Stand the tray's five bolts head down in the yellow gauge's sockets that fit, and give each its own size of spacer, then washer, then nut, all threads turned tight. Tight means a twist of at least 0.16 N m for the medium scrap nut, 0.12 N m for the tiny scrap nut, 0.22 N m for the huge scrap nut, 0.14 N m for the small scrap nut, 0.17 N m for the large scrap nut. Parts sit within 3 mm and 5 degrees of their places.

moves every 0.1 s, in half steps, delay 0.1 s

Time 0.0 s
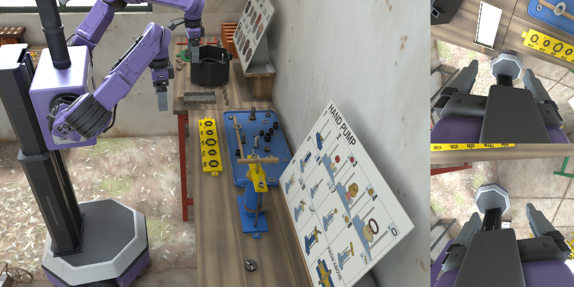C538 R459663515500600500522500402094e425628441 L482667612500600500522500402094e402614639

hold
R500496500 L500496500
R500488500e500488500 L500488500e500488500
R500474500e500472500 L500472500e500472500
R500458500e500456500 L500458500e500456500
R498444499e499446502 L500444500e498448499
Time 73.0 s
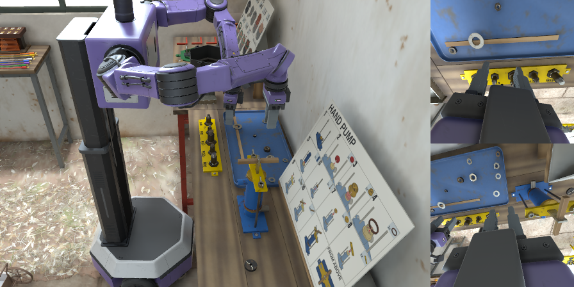C538 R548667491500600500508500400024e481604440 L520709557500600500482500402051e504625636

L540570568
L523564541
L509542518
hold
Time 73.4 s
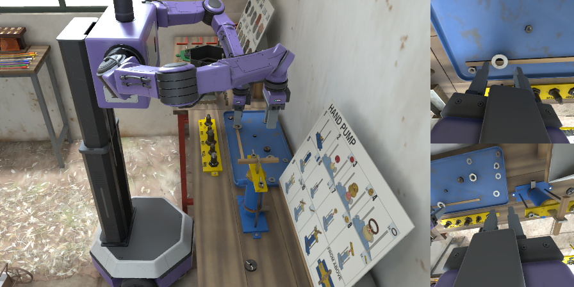C538 R548668491500600500508500400024e481604440 L530720573499600500483500402051e501631643

hold
hold
L500500500
hold
L500506500
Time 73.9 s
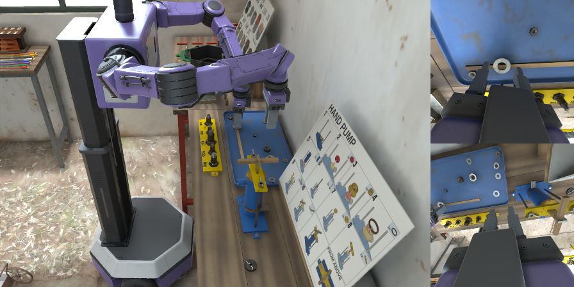C538 R547668491500600500508500400024e481604440 L531724574500600500483500402051e501632643

L500518500498502499500
L500526500
L500528500e498520499
L502522501e498520499
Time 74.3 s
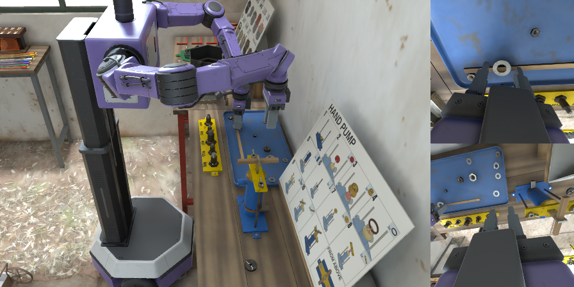C538 R547668491500600500508500400024e481604440 L531727574500600500482500402051e501633643

L500516500
hold
hold
L500502500500500500460
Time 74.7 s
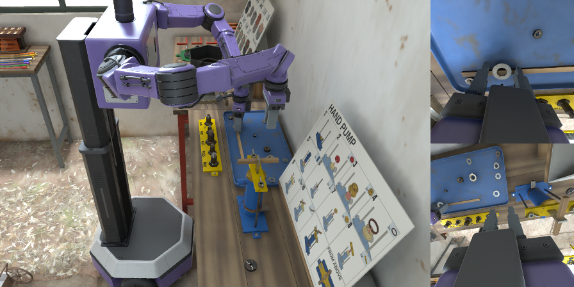C538 R548668491500600500508500400024e481604440 L531729574500600500482500402051e501635643

L500500500500500500460
L500500500500500500460
L500500500500500500490
L500500500500500500490
L500500500500500500490
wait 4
L494482495
L486464488
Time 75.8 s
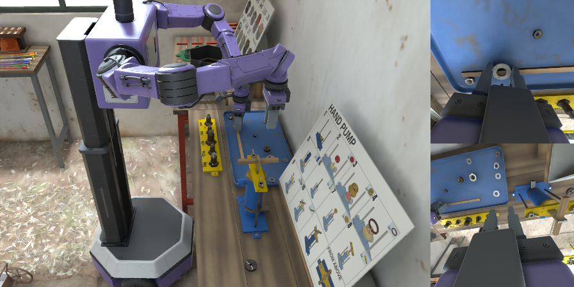C538 R547668491500600500508500400024e481604440 L531729574500600500482500402038e501636643

L465446467
L443436444e511464481
L417434419e518464460
L404438406e523464448
